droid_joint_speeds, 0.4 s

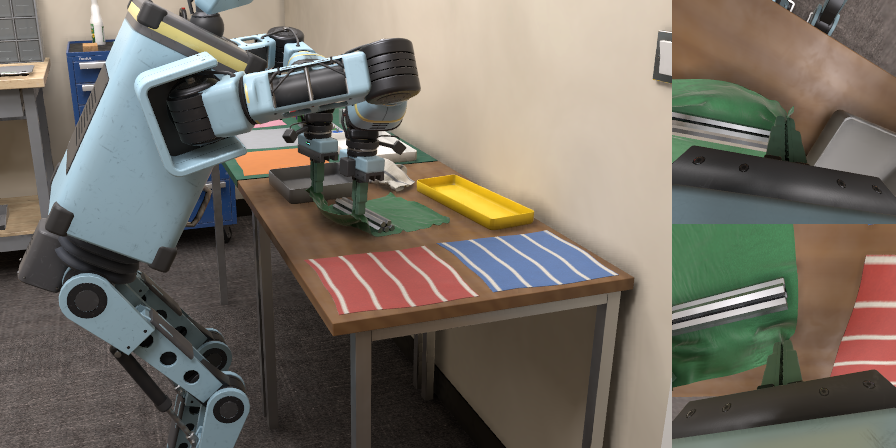R joints 134 25 -118 115 -82 66 -109, 413 -96 844, -6 -1 -100, 22 -97 0, 2. L joints 125 28 -106 124 -91 75 -72, 369 79 846, -4 -2 -100, -22 98 -1, 2. Torso joints 379. Base. Camera -106 -1612 1381, 28 90 -34, 95 -30 -1

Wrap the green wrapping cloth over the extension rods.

[-0.13, -0.15, 0.12, -0.56, 0.56, 0.40, -0.51, 1.00, -0.10, 0.08, 0.13, -0.46, 0.63, 0.10, -0.66, 1.00, -0.003, 0.000, 0.000, 0.000]
